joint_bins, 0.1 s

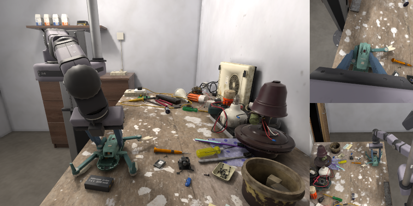R joints -33 92 18 16 98 29, 410 321 804, -53 -2 -85, -5 100 1, 61. Torso joints 832. Camera 885 477 1095, -95 -1 -30, -1 100 0

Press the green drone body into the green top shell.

128 122 137 128 125 127 103 128
